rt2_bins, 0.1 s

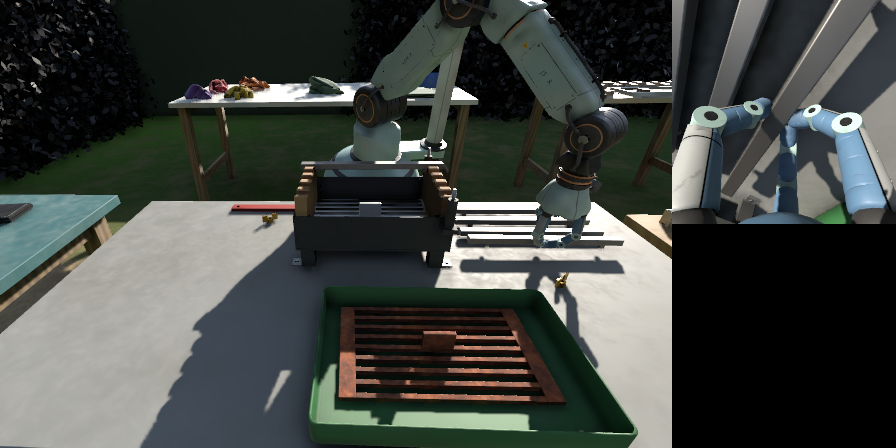R 407 285 31, -14 2 -99, 98 -15 -14, 12, tips 0 -20 146, 5 9 140, -6 9 140. Base. Camera 996 -228 451, -86 8 -50, 10 99 -2

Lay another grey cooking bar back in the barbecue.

0 128 128 129 128 128 128 255 128 128 128 128 128 128 128 128 128 128 128 128
